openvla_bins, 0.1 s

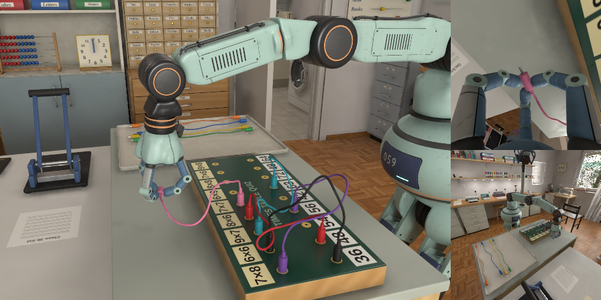R -139 95 788, -10 91 41, 68 36 -64, 15, tips 0 -16 132, 14 8 132, -12 6 132. Base. Camera 436, 0 -93 -37

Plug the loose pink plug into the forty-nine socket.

129 114 130 126 159 138 1 128 128 128 128 128 128 128 128 128 128 128 128
